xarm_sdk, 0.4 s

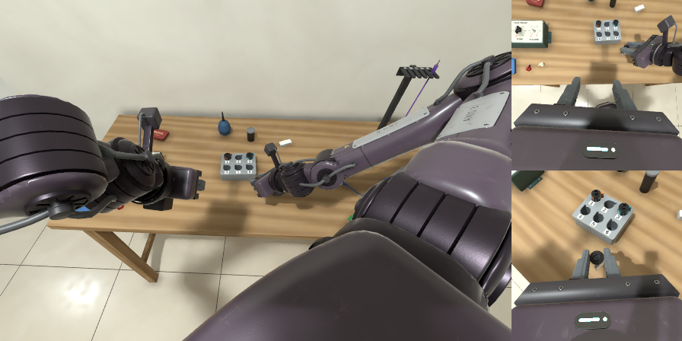R 436 -360 861, 70 -3 -71, -4 -100 0, 24. L 410 -138 1073, 36 -43 -83, -77 -64 0, 56. Camera 111 -54 1452, 47 -43 -77, -68 -74 0
right.set_servo_cartesian([435.7, -360.1, 861.0, -179.6, -44.6, -2.7])
right.set_gripper_position(182)
left.set_servo_cartesian([410.0, -138.1, 1073.2, -179.9, -33.9, -50.3])
left.set_gripper_position(432)

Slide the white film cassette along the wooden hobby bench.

right.set_servo_cartesian([449.2, -292.4, 863.1, -180.2, -45.0, -24.5])
right.set_gripper_position(0)
left.set_servo_cartesian([409.7, -138.6, 1073.2, -179.9, -33.9, -50.3])
